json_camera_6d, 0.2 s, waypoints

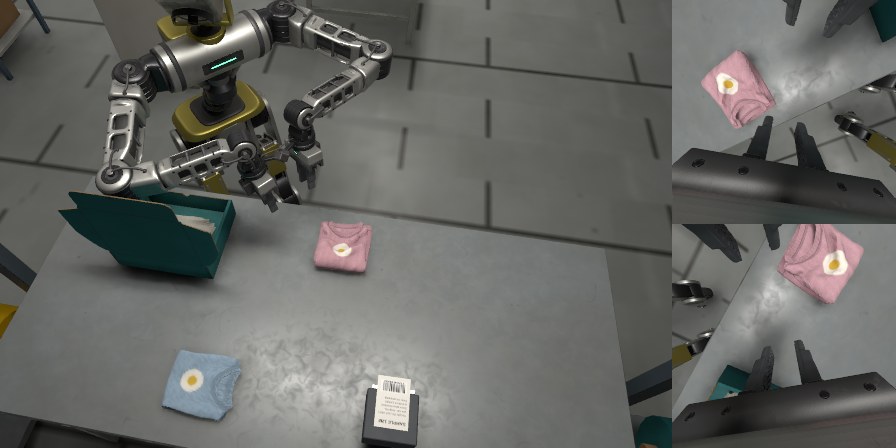R -178 -55 1269, 21 62 76, 58 55 -60, 30. L -80 -120 1311, 5 72 70, -61 -53 59, 31. Base. Camera 1207, 0 -54 -84
{"right": {"position": [-0.178, -0.055, 1.269], "rotation": [0.791, -0.562, 0.242, 0.576, 0.552, -0.603], "gripper": 0.030}, "left": {"position": [-0.080, -0.120, 1.311], "rotation": [-0.792, 0.453, -0.409, -0.608, -0.532, 0.589], "gripper": 0.031}, "base": [0.000, 0.000, 0.000]}

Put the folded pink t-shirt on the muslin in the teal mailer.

{"right": {"position": [-0.178, -0.055, 1.269], "rotation": [0.791, -0.562, 0.242, 0.576, 0.552, -0.603], "gripper": 0.030}, "left": {"position": [-0.080, -0.120, 1.311], "rotation": [-0.792, 0.453, -0.409, -0.608, -0.532, 0.589], "gripper": 0.031}, "base": [0.000, 0.000, 0.013]}
